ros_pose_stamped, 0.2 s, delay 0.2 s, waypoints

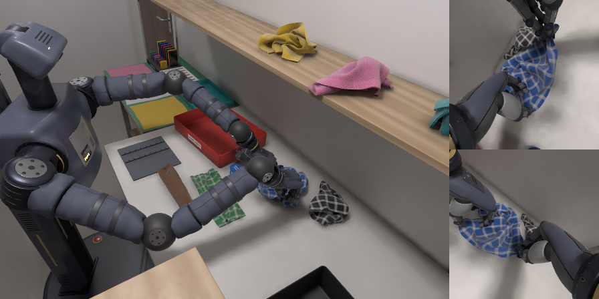R 748 -120 882, 11 6 -99, 89 43 13, 0, tips 13 42 124, 21 49 125, 3 50 125, -12 47 122, -27 49 110. L 713 18 818, 0 0 -100, -96 28 0, 27, tips 14 -25 124, 24 -68 125, 6 -68 126, -10 -40 66, -21 -39 59. Base. Camera 488 -759 1588, 7 78 -62, 100 -8 1
right_pose: {position: {x: 0.7483, y: -0.1196, z: 0.8818}, orientation: {x: 0.531, y: 0.845, z: 0.055, w: 0.033}}
right_gripper: {position: 0.0000}
right_thumb: {thumb_x: 0.0127, thumb_y: 0.0422, thumb_z: 0.1237}
right_index: {index_x: 0.0213, index_y: 0.0491, index_z: 0.1253}
right_middle: {middle_x: 0.0027, middle_y: 0.0501, middle_z: 0.1254}
right_ring: {ring_x: -0.0125, ring_y: 0.0469, ring_z: 0.1218}
right_little: {little_x: -0.0271, little_y: 0.0490, little_z: 0.1096}
left_pose: {position: {x: 0.7132, y: 0.0182, z: 0.8177}, orientation: {x: 0.600, y: -0.800, z: 0.001, w: 0.002}}
left_gripper: {position: 0.0273}
left_thumb: {thumb_x: 0.0145, thumb_y: -0.0255, thumb_z: 0.1243}
left_index: {index_x: 0.0241, index_y: -0.0678, index_z: 0.1254}
left_middle: {middle_x: 0.0064, middle_y: -0.0678, middle_z: 0.1256}
left_ring: {ring_x: -0.0096, ring_y: -0.0401, ring_z: 0.0658}
left_little: {little_x: -0.0209, little_y: -0.0392, little_z: 0.0594}
base: {forward: 0.0000, left: 0.0000, turn_left: 0.000}

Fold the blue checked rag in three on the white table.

right_pose: {position: {x: 0.7480, y: -0.1192, z: 0.8813}, orientation: {x: 0.535, y: 0.843, z: 0.050, w: 0.031}}
right_thumb: {thumb_x: 0.0193, thumb_y: 0.0757, thumb_z: 0.1052}
right_index: {index_x: 0.0185, index_y: 0.0291, index_z: 0.1149}
right_middle: {middle_x: 0.0047, middle_y: 0.0398, middle_z: 0.1200}
right_ring: {ring_x: -0.0124, ring_y: 0.0474, ring_z: 0.1218}
right_little: {little_x: -0.0270, little_y: 0.0490, little_z: 0.1096}
left_pose: {position: {x: 0.7140, y: 0.0181, z: 0.8144}, orientation: {x: 0.600, y: -0.800, z: 0.003, w: 0.000}}
left_gripper: {position: 0.0279}
left_thumb: {thumb_x: 0.0138, thumb_y: -0.0246, thumb_z: 0.1241}
left_index: {index_x: 0.0246, index_y: -0.0681, index_z: 0.1255}
left_middle: {middle_x: 0.0064, middle_y: -0.0677, middle_z: 0.1257}
left_ring: {ring_x: -0.0097, ring_y: -0.0402, ring_z: 0.0655}
left_little: {little_x: -0.0213, little_y: -0.0392, little_z: 0.0588}
base: {forward: 0.0000, left: 0.0000, turn_left: -0.001}
